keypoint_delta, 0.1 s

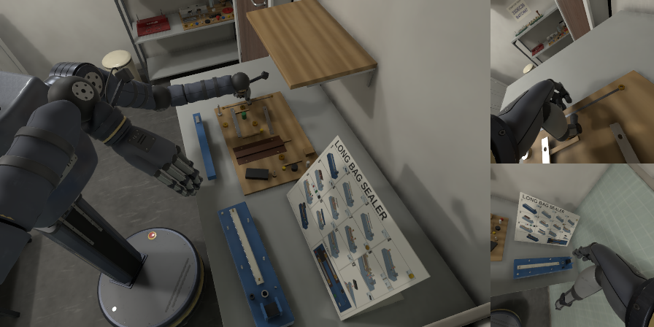R -192 493 348, 0 100 0, 95 0 -30, 96, tips 15 -12 123, 21 106 124, 4 106 125, -13 107 122, -28 104 102. L -60 908 1031, 15 99 4, 26 0 -96, 14, tips 17 -27 106, 17 -67 108, 6 -44 74, -10 -40 66, -21 -39 59. Camera 931, -6 80 60, 100 8 0

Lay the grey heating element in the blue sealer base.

R500500500 L501508500497500509501500492t500496499i501506499m500500500r500500499l500500499
